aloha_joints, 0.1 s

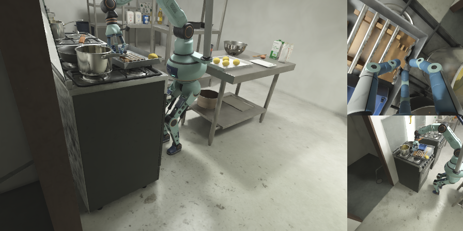R joints -6 32 73 21 67 -11, 562 143 997, -4 35 -94, 99 12 1, 23, tips 0 -20 146, 17 10 147, -17 10 147. Torso joints 246. Base. Camera 1078 1317 1314, -56 -67 -49, -80 60 10
[-0.097, 0.566, 1.282, 0.373, 1.163, -0.186, 0.17, 0.000, -0.020, 0.146, 0.017, 0.010, 0.147, -0.017, 0.010, 0.147, 0.246, 0.000, 0.000, 0.000]

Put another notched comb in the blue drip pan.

[-0.096, 0.573, 1.295, 0.376, 1.143, -0.194, 0.17, 0.000, -0.020, 0.146, 0.017, 0.010, 0.147, -0.018, 0.010, 0.147, 0.247, 0.000, 0.000, 0.000]
